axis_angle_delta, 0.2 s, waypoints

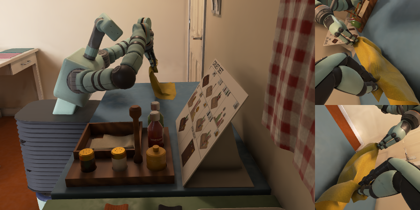R 491 -92 170, 29 -1 -96, 9 100 2, 0, tips 13 34 105, 19 43 106, 3 38 105. L 493 91 170, 29 1 -96, -7 100 -2, 0, tips 14 -31 105, 17 -39 105, 6 -40 106. Base. Camera 503 -1421 482, 0 93 -37, 100 -1 -2

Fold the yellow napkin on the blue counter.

right position: -2.2 0.0 -1.5; rotation: 0.12 0.99 0.00 1.6; thumb: 0.1 1.7 -0.7; index: -0.2 -1.1 -0.5; middle: 0.1 -0.4 -0.3
left position: -2.2 0.0 -1.5; rotation: -0.08 0.99 -0.11 2.1; thumb: 0.2 -2.2 -1.0; index: -0.1 1.3 -0.6; middle: -0.3 0.8 -0.4
base: 0.0 0.0 0.0
